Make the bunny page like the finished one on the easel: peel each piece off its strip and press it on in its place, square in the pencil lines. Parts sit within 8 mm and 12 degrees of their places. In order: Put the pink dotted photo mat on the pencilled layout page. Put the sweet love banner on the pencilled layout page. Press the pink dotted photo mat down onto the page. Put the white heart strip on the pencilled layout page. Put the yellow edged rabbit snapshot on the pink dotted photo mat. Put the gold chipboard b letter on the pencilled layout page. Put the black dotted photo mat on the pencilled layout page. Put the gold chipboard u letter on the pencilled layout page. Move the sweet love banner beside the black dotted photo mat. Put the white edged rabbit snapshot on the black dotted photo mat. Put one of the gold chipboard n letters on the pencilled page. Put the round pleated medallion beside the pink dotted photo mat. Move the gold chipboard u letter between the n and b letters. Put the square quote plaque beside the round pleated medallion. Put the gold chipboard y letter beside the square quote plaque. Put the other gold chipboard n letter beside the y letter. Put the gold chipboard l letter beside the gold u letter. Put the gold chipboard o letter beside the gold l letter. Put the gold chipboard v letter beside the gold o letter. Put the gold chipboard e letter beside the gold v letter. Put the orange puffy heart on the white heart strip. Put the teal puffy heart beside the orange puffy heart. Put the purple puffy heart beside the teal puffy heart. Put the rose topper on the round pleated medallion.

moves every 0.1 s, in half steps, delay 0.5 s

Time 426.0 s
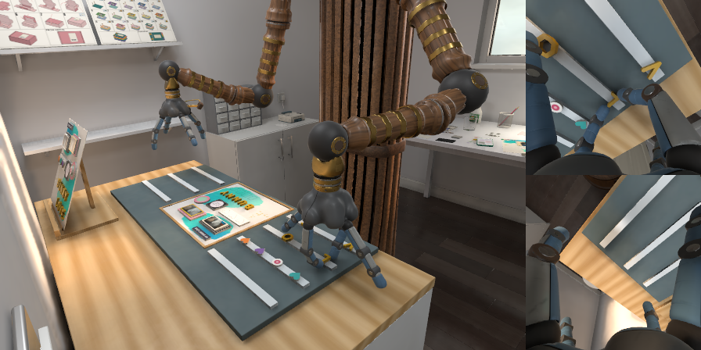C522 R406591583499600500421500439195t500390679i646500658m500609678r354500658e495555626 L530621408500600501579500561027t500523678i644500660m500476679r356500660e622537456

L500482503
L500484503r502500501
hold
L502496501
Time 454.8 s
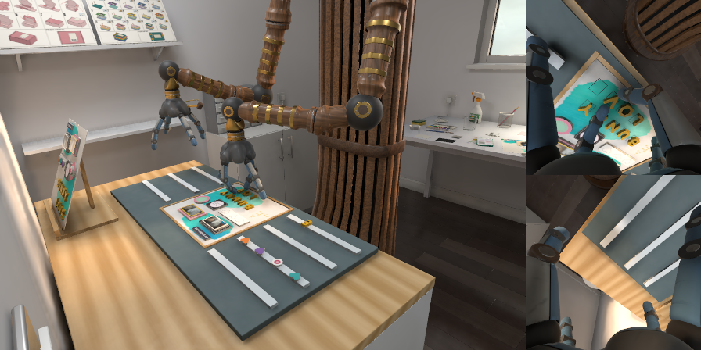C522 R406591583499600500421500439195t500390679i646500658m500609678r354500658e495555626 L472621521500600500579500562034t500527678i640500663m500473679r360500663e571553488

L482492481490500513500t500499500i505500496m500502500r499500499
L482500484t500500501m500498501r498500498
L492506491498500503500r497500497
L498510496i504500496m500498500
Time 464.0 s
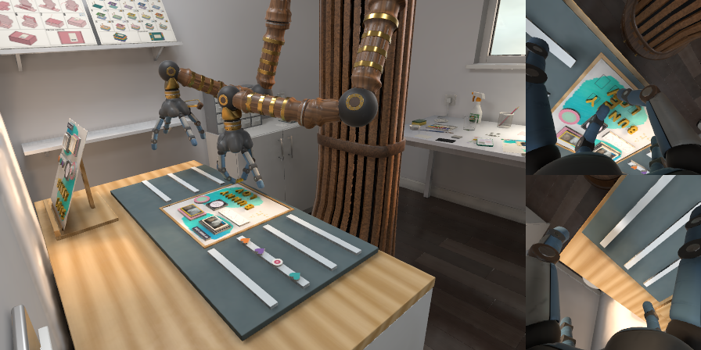C522 R406591583499600500421500439195t500390679i646500658m500609678r354500658e495555626 L468614526502600499579499561026t500522679i634500666m500476679r366500666e560546478

hold
Lt500497498i500500501m500503499
hold
hold
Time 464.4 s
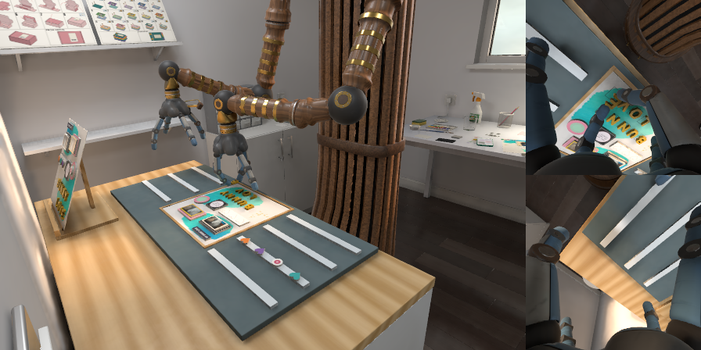C522 R406591583499600500421500439195t500390679i646500658m500609678r354500658e495555626 L466616528501600500579500561026t500522679i634500666m500476679r366500666e558545479

L504498498
hold
L504498498
hold
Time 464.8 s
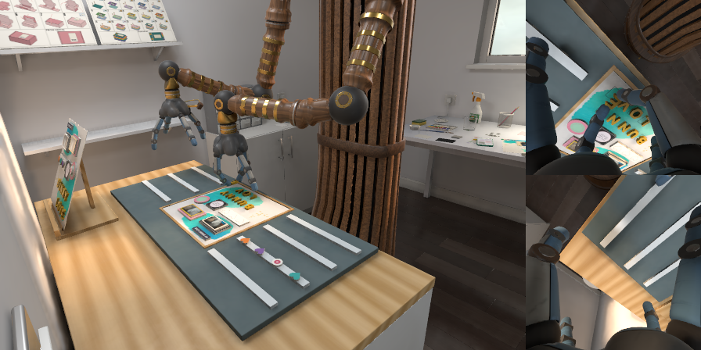C522 R406591583499600500421500439195t500390679i646500658m500609678r354500658e495555626 L466616528500600500579500561026t500522679i635500666m500476680r366500666e558545479

hold
L504510501500498500500
L504522501500496500500
L504524501500496500500
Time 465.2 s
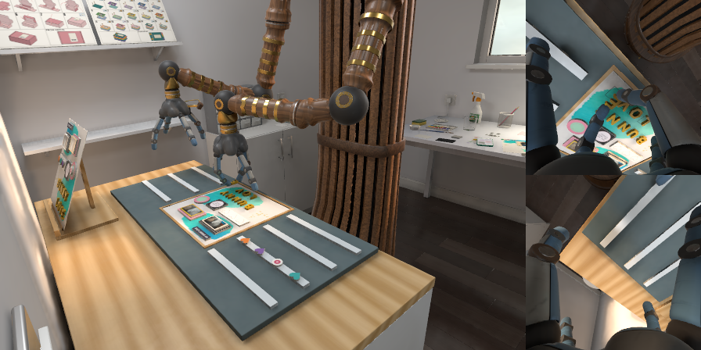C522 R406591583499600500421500439195t500390679i646500658m500609678r354500658e495555626 L466616528500600500579500561026t500522678i634500667m500476680r366500666e558546479

L504518501t500498499
Lt500499500m500501500
L503502500t500501500m500499500
Lt500501500m500498500
Lt500502499m500497500
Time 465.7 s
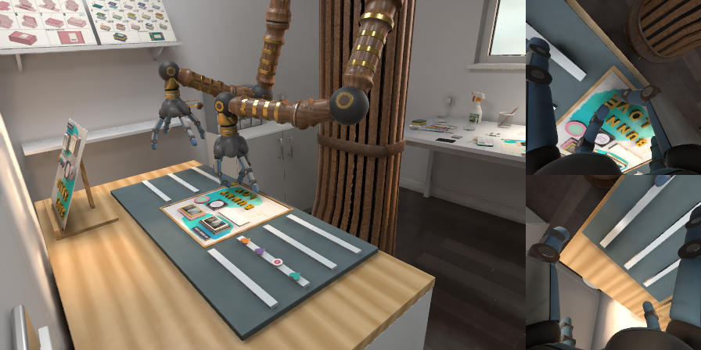C522 R406591583499600500421500439195t500390679i646500658m500609678r354500658e495555626 L466620528501600500578500563026t500522678i634500667m500476680r366500666e559546480

Lt500502499m500496500
Lt500502500
Lm500496501
L503496500m500496501
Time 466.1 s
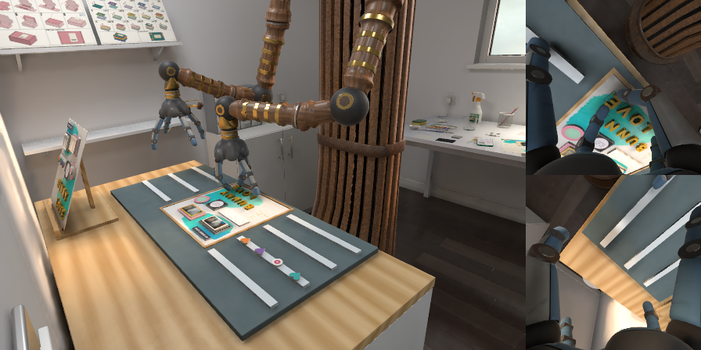C522 R406591583499600500421500439195t500390679i646500658m500609678r354500658e495555626 L466621528500600500578500563028t500523679i634500667m500476679r366500666e559546481

L503484500498500503500
L501474496495500506500i502500498m500499501r498500499
L489480484491500511500i507500495m500501500r493500495
L479492474490500513500t500501500i509500493m500502499r492500494e497492485
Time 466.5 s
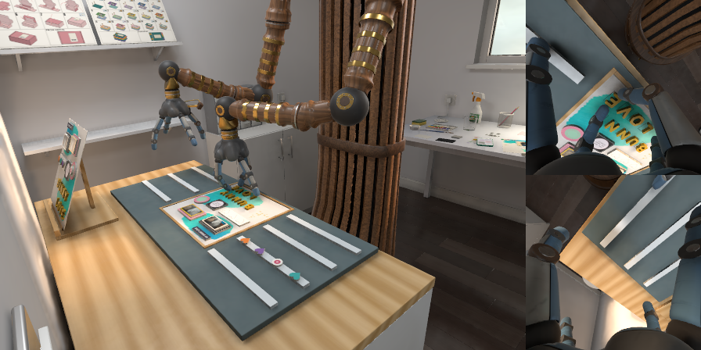C522 R406591583499600500421500439195t500390679i646500658m500609678r354500658e495555626 L466621528501600500578500563032t500526678i634500667m500473679r366500666e559547481

L483500477494500508500i508500494m500502499r492500494
L491506486498500503500i504500496
L499510494i503500497m500501500r497500497
L501510498
